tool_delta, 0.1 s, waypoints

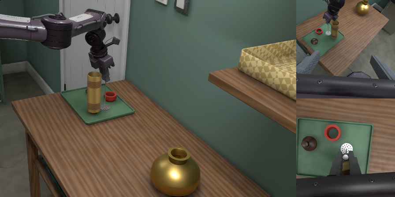R -117 678 1398, 21 96 21, 69 0 -72, 12. L -504 369 1421, 66 68 -31, -31 -13 -94, 110. Base. Camera 837, 5 48 88, 100 -10 0

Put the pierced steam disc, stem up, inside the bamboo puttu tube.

R510501468500500500488 L500499500500500500500 B500500500
